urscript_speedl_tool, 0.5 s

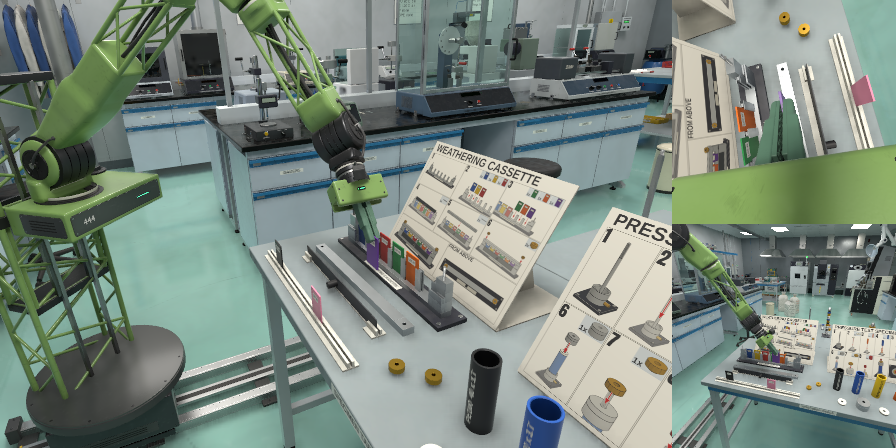R 63 381 767, 27 76 -59, -91 0 -42, 2. Base. Camera 519, -2 40 92, 100 4 0

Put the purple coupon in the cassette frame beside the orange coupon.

speedl(in_tool([0.089, -0.157, 0.078, 0.00, 0.01, 0.01]), a=5)
rq_move(255)
set_base([0.000, 0.000, 0.000])
